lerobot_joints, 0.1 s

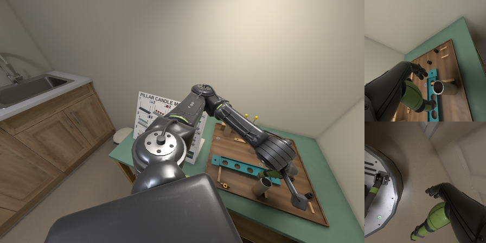R joints 20 28 -109 30 106 -22 22, 123 -333 437, -71 23 -67, 61 -28 -74, 96, tips 15 -12 123, 21 106 124, 4 106 125, -13 107 122, -28 104 102. L joints 81 54 -89 133 43 -84 66, 422 179 971, 4 20 -98, -98 21 0, 62, tips 15 -8 125, 24 -85 126, 6 -85 126, -10 -40 66, -21 -39 60. Torso joints 450. Base. Head 73 42. Camera 46 79 1426, 22 71 -67, 96 -29 0
{"right_j1.pos": 19.8, "right_j2.pos": 27.7, "right_j3.pos": -108.7, "right_j4.pos": 30.4, "right_j5.pos": 105.5, "right_j6.pos": -21.7, "right_j7.pos": 22.4, "right_grip.pos": 100, "right_thumb_x.pos": 15.0, "right_thumb_y.pos": -12.1, "right_thumb_z.pos": 123.1, "right_index_x.pos": 21.1, "right_index_y.pos": 105.7, "right_index_z.pos": 124.2, "right_middle_x.pos": 4.0, "right_middle_y.pos": 106.4, "right_middle_z.pos": 125.3, "right_ring_x.pos": -12.5, "right_ring_y.pos": 106.7, "right_ring_z.pos": 121.6, "right_little_x.pos": -28.1, "right_little_y.pos": 104.4, "right_little_z.pos": 102.2, "left_j1.pos": 80.5, "left_j2.pos": 53.5, "left_j3.pos": -89.2, "left_j4.pos": 133.2, "left_j5.pos": 42.8, "left_j6.pos": -84.3, "left_j7.pos": 65.9, "left_grip.pos": 65, "left_thumb_x.pos": 15.2, "left_thumb_y.pos": -8.0, "left_thumb_z.pos": 124.5, "left_index_x.pos": 23.8, "left_index_y.pos": -85.5, "left_index_z.pos": 125.6, "left_middle_x.pos": 6.3, "left_middle_y.pos": -85.1, "left_middle_z.pos": 125.8, "left_ring_x.pos": -9.8, "left_ring_y.pos": -40.4, "left_ring_z.pos": 66.2, "left_little_x.pos": -21.1, "left_little_y.pos": -39.3, "left_little_z.pos": 59.7, "t1.pos": 449.9, "forward.pos": 0.0, "left.pos": 0.0, "turn_left.pos": 0.0, "pan.pos": 72.9, "tilt.pos": 41.8}

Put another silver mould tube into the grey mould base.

{"right_j1.pos": 19.8, "right_j2.pos": 27.7, "right_j3.pos": -108.7, "right_j4.pos": 30.4, "right_j5.pos": 105.5, "right_j6.pos": -21.7, "right_j7.pos": 22.3, "right_grip.pos": 100, "right_thumb_x.pos": 14.9, "right_thumb_y.pos": -12.0, "right_thumb_z.pos": 123.1, "right_index_x.pos": 21.1, "right_index_y.pos": 105.6, "right_index_z.pos": 124.3, "right_middle_x.pos": 3.9, "right_middle_y.pos": 106.3, "right_middle_z.pos": 125.3, "right_ring_x.pos": -12.6, "right_ring_y.pos": 106.7, "right_ring_z.pos": 121.6, "right_little_x.pos": -28.2, "right_little_y.pos": 104.3, "right_little_z.pos": 102.2, "left_j1.pos": 78.8, "left_j2.pos": 52.4, "left_j3.pos": -90.1, "left_j4.pos": 133.2, "left_j5.pos": 40.0, "left_j6.pos": -83.8, "left_j7.pos": 66.8, "left_grip.pos": 65, "left_thumb_x.pos": 15.3, "left_thumb_y.pos": -8.3, "left_thumb_z.pos": 124.5, "left_index_x.pos": 23.8, "left_index_y.pos": -86.0, "left_index_z.pos": 125.5, "left_middle_x.pos": 6.2, "left_middle_y.pos": -86.0, "left_middle_z.pos": 125.7, "left_ring_x.pos": -9.8, "left_ring_y.pos": -40.4, "left_ring_z.pos": 66.3, "left_little_x.pos": -20.9, "left_little_y.pos": -39.3, "left_little_z.pos": 59.8, "t1.pos": 450.0, "forward.pos": -0.1, "left.pos": 0.0, "turn_left.pos": 0.0, "pan.pos": 72.9, "tilt.pos": 41.8}
